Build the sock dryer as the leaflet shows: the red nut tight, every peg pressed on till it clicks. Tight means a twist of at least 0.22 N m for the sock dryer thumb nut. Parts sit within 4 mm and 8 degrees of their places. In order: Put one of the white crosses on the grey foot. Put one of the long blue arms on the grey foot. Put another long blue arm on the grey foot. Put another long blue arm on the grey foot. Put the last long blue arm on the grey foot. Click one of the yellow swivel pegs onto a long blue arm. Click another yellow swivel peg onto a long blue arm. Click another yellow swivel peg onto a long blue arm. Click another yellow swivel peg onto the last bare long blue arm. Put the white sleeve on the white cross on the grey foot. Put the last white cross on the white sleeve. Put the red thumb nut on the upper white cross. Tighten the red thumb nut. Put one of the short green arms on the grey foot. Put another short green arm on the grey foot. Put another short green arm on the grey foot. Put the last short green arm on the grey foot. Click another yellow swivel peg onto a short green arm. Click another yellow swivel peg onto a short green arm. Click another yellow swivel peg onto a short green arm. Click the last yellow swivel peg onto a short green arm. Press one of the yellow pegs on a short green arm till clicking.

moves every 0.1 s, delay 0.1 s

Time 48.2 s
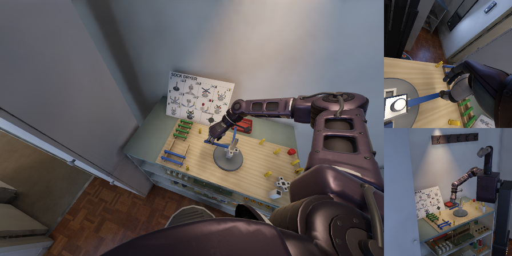C554 R527637332497600504407498464021t512522604i519556606m505556605r491533556l482533550e589558303

R477499502500533499500e503497498
R479499502499530500500e500494501
R482499501499525500500e496492504
R485498500500519500500e493490506
R489499499500513500500e494493505
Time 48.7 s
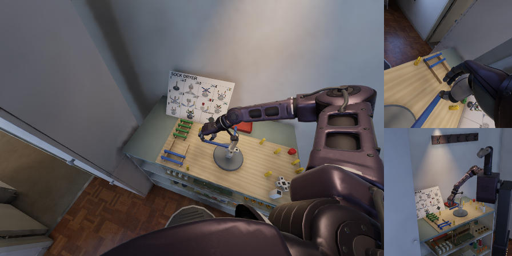C554 R518636333499600504401499511021t512522604i519556606m505556605r491533556l482533550e588553304

R493500499500508501500e496497503
R497500499e499498501
R499499499500502500500e500498500
hold
hold
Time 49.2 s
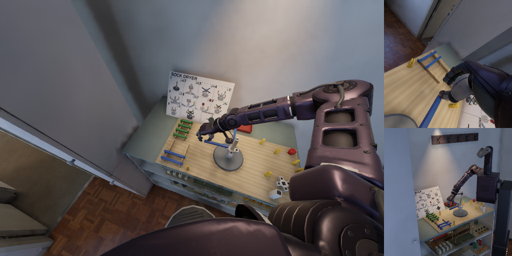C554 R517636333499600504402498519021t512522604i519556606m505556605r491533556l482533550e586551305

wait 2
B500501499
B500508494
B500521485
B500536475
B501548467
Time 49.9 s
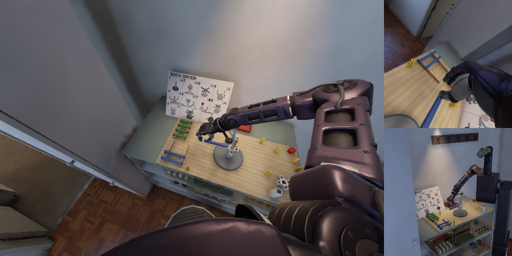C554 R515636333499600503402498519021t512522604i519556606m505556605r491533556l482533550e583551305

B501558460
B501563456
B502565454
B502563456
B502558460
